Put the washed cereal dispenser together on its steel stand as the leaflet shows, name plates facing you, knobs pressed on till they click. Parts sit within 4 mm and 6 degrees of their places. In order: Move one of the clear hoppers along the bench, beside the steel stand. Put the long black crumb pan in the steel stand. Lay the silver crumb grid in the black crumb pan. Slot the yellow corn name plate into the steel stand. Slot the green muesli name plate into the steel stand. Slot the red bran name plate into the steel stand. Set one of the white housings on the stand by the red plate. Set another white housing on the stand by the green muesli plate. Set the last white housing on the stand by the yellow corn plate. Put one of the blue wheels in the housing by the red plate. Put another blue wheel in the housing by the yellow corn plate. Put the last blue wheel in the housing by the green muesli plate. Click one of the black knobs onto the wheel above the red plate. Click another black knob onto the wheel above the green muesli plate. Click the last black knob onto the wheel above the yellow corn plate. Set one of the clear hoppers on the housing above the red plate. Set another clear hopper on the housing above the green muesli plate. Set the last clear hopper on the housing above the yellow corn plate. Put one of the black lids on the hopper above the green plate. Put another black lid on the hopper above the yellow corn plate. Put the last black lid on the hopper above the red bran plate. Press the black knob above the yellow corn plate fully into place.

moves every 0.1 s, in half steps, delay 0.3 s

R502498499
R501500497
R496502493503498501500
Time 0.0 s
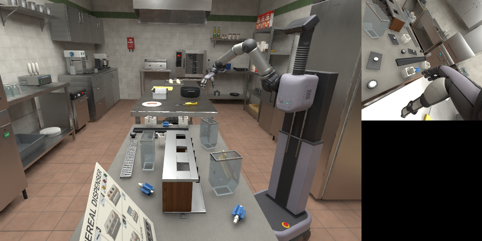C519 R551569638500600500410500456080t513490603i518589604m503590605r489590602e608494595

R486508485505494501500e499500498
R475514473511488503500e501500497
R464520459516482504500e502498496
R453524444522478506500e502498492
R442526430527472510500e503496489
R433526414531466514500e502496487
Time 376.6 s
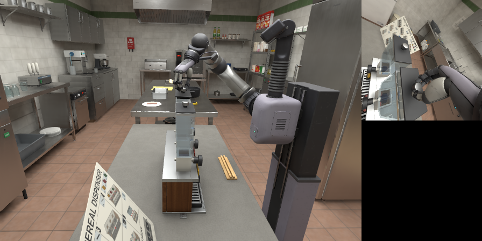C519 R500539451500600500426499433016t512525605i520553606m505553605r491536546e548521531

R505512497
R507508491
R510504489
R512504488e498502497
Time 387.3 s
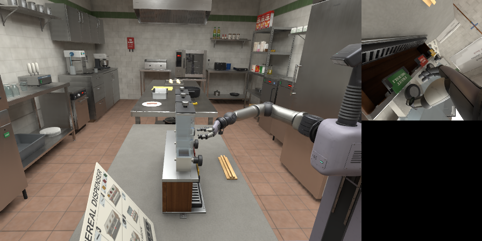C519 R523601487401515500502512401053t513507605i520572606m505572605r491534555e630584544

R513488495
R525478492
R530474480
R525480467
R519486457
R514488452e490482494
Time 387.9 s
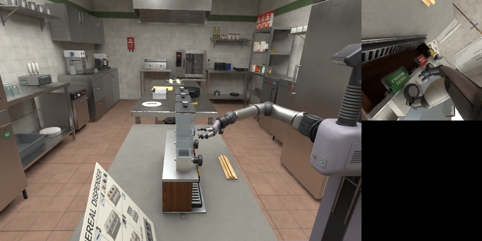C519 R523601486401515500502512401053t513507605i520572606m505572605r491534555e631583544

R515490451e488506495
R514492434e475536494
R512494410e459540485
R508492384e437544472
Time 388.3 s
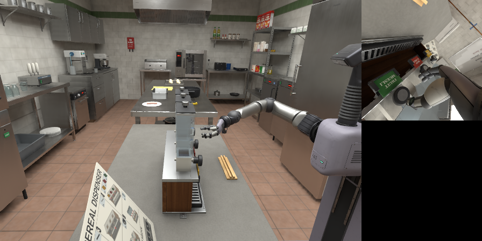C519 R527598482401515500502512401053t513507605i520572606m505572605r491534555e631577544

R506494364
R506494353
R506496348
R506496345
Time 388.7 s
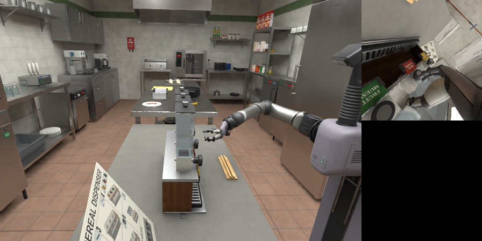C519 R529597469401515499503513401053t513507605i520572606m505572605r491534555e626582541

R505500346
R499506349
R492514356
R482520376
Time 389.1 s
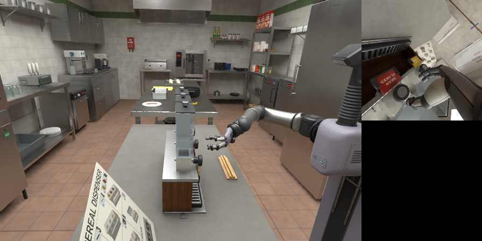C519 R530596446401515500502513401053t513507605i520572606m505572605r491534555e611587531

R473526411
R461522446
R448512475e483508464
R447502489e487504470
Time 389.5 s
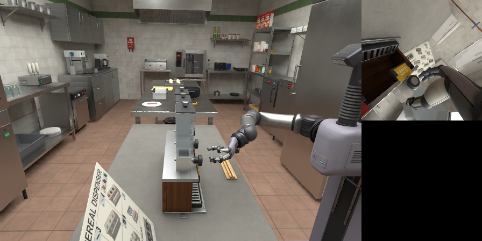C519 R528598423401515500502512401053t513507605i520572606m505572605r491534555e598590515

R462498495e494498485
Re496500489
hold
hold
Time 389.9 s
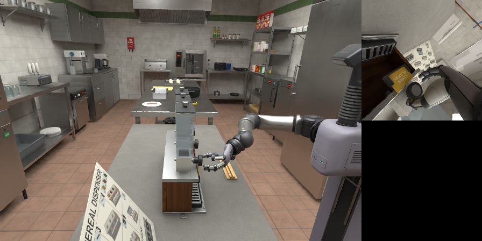C519 R521601417401515500502512401053t513507605i520572606m505572605r491534555e594592507

hold
Rt500502500i500499500m500497500
Rt500504500i500497500m500495500
Rm500495500
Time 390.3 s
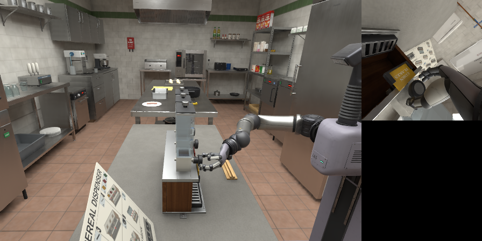C519 R518601416401515500502512401053t513507605i520572606m505572605r491534555e593592506

Ri500497500m500495500
Rt500503500i500496500m500495500
Rt500503500m500495500
Rt500504500i500495500m500495500
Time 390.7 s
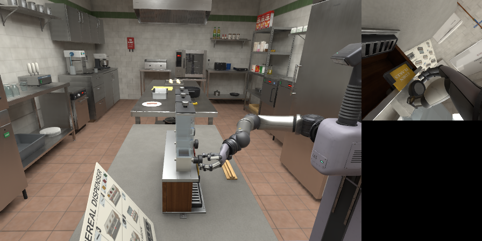C519 R518601416401515500502512401046t513510605i520570606m505567605r491534555e593592506

Rt500504500i500494500m500495500
Rt500500499i500494500m501500500
Ri500493499
Ri500493499m500500499
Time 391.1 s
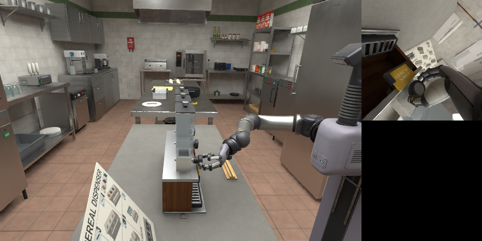C519 R519601416401515500502512401038t513512605i520565606m505562606r491534555e593592506

Rt500504500i500498499m500497499
Rt500509499i500498499m500495499r500500499
Rt501513499i499496499m500494499r500500497
Rt501510499m500496499
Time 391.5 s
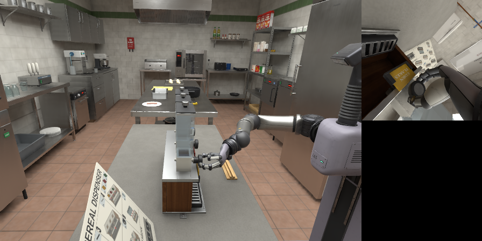C519 R518601416401515500502512401037t513511604i520559605m506563605r491534555e593592506

Rt501509499r500500498
Rr500500498
Rr500500498
hold
Rt500508499r500501498
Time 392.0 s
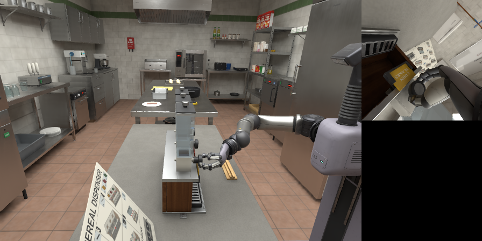C519 R518601416401515500502512401034t513513604i520559605m506562605r491534552e593592506

hold
R503496498500500493500
R505494497501500486500m499495499r500501498
R505492497500500484500
hold
R499496498
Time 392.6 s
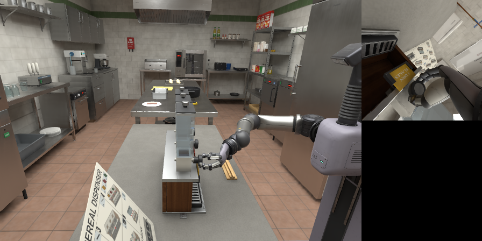C519 R519601416401515500502512401034t513513604i520559605m506562605r491535549e593591506

R495498499500500500500
R495498499501500502500
hold
hold
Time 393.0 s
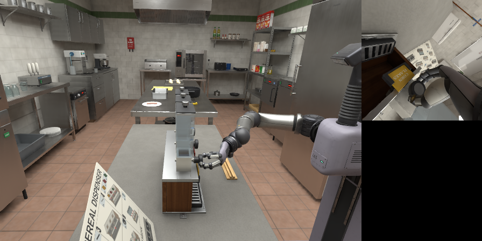C519 R519600416402522500503512401034t513513604i520559605m505561605r491536547e593588505

hold
hold
hold
R499500498
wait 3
Rt500508499i500497499
Rt500503500i500499500m500498500
Rt500499500i500501500m500501500
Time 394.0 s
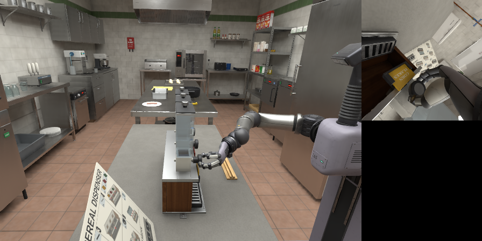C519 R518600416402521500503512401034t513513604i520559605m505561605r491536547e593588505

Rt500498500i500502500m500502500
Rt500497500i500503500m500503500
Rt500496500i500504500m500504500
R502498499t500493500i500511500m500509500r500499503
Rt500497500r500499504
Rr500499505
Rr500499505
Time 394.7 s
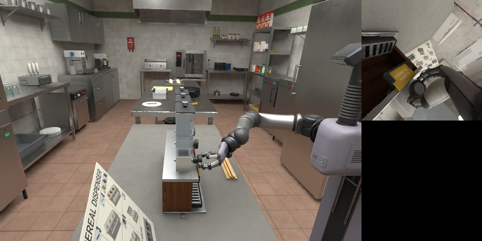C519 R518600416402521500503512401041t513510604i520563605m505565606r491536547e593588505

hold
hold
R522496498r500500501
R546496499
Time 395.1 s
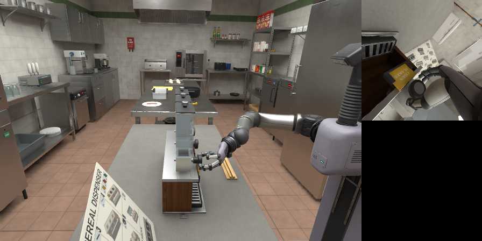C519 R518600416402521500503512401053t513506604i520572605m505572605r491534553e593588505

R574490500
R597484503
R613478503
R616474504e515494529
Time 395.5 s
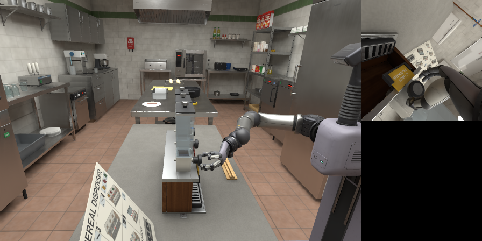C519 R520600416402521500503512401053t513507604i520572605m505572605r491534555e593588506

R603478502e511494523
R584482501e506496515
R554488501e503496510
Re503500505
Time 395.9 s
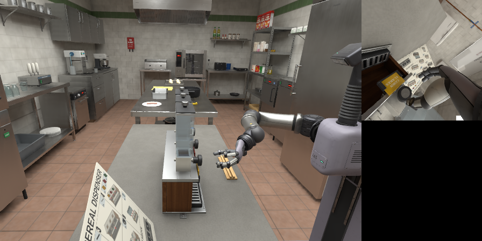C519 R536597417402521500503512401053t513507604i520572605m505572605r491534555e596588511

hold
hold
hold
hold
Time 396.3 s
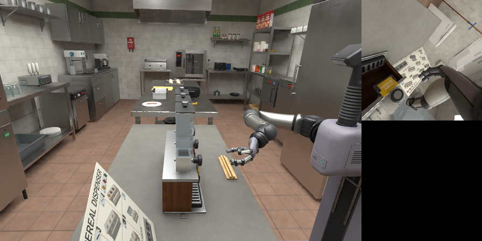C519 R547595417402521500503512401053t513507604i520572605m505572605r491534555e597587513

hold
hold
hold
hold
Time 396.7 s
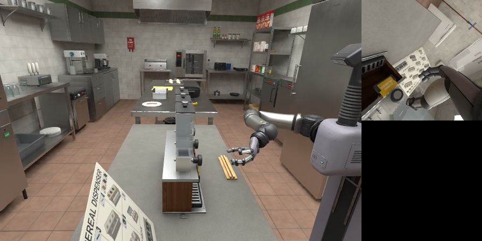C519 R547595417402521500503512401053t513507604i520572605m505572605r491534555e597587513

hold
hold
hold
hold
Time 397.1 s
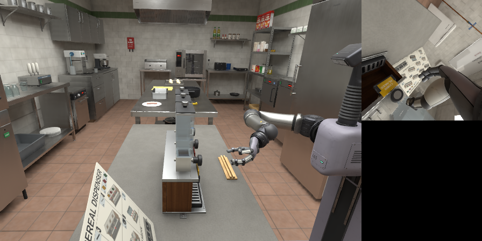C519 R547595417402521500503512401053t513507604i520572605m505572605r491534555e597587513

done
